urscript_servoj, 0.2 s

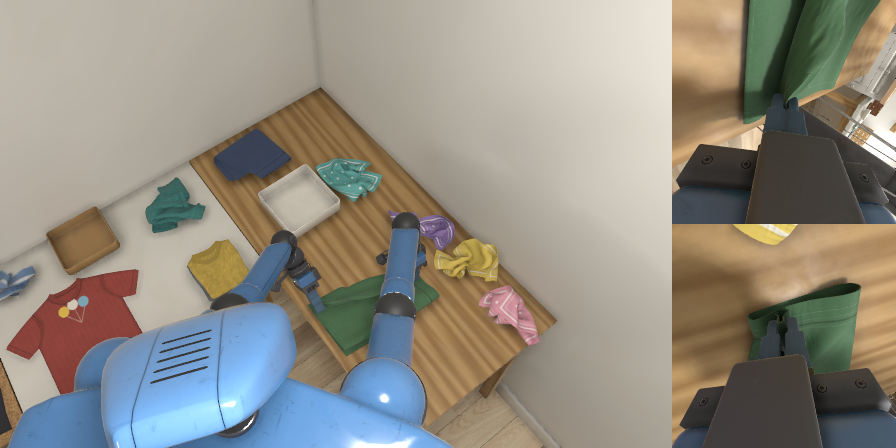R joints 4 46 32 -10 -88 48, 624 -293 829, -19 -15 -97, -75 -62 24, 9. L joints -14 42 28 35 -99 -40, 499 -20 830, -54 -46 -71, -55 -44 71, 4. Torso joints 713. Base. Camera -149 -208 2378, 52 9 -85, 10 -99 -5
servoj([0.0727, 0.7946, 0.5645, -0.1671, -1.5403, 0.8307]) # right
rq_move(230) # right
servoj([-0.2437, 0.7302, 0.4949, 0.6171, -1.7210, -0.7057]) # left
rq_move(243) # left
set_torso([0.713])
set_base([0.000, 0.000, 0.0000])

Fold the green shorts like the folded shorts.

rq_move(182) # right
rq_move(178) # left
set_base([0.000, 0.000, -0.0001])
